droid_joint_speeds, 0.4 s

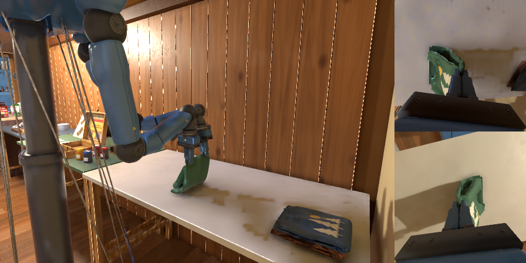R joints -23 4 110 2 -110 3, 427 -59 172, 5 6 -100, -36 93 3, 7. L joints -20 22 84 9 -98 -137, 553 3 171, 7 -20 -98, 35 -91 21, 6. Torso joints 796. Base. Camera -31 -913 482, 50 85 -17, 86 -51 0

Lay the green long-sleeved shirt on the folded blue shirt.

[0.00, 0.00, 0.00, 0.00, 0.00, 0.00, 0.96, 0.00, 0.00, 0.00, 0.00, 0.00, 0.00, 0.96, 0.000, 0.079, -0.278, 0.000]
